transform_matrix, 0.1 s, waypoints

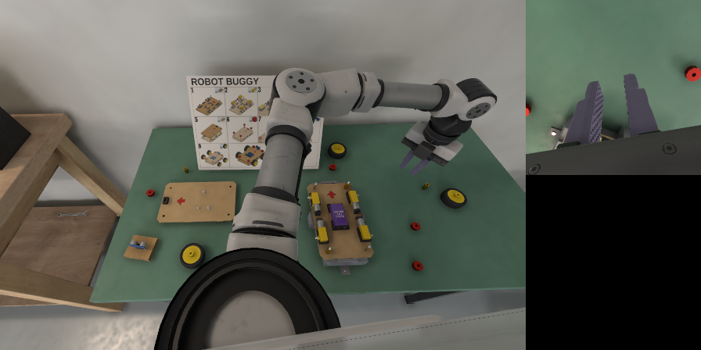R 576 -473 128, 0 0 -100, -82 -57 0, 22. Base. Head -7 54. Camera 242 -9 634, 58 -7 -81, -13 -99 0
matrix: 0.569 -0.822 0.000 0.576 -0.822 -0.569 0.003 -0.473 -0.002 -0.002 -1.000 0.128; gripper: 0.022
base: 0.000 0.000 0.000
head: -0.128 0.948

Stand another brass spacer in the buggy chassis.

matrix: 0.618 -0.786 0.008 0.573 -0.786 -0.618 -0.007 -0.535 0.010 -0.002 -1.000 0.109
base: 0.000 0.000 -0.001
head: -0.124 0.946
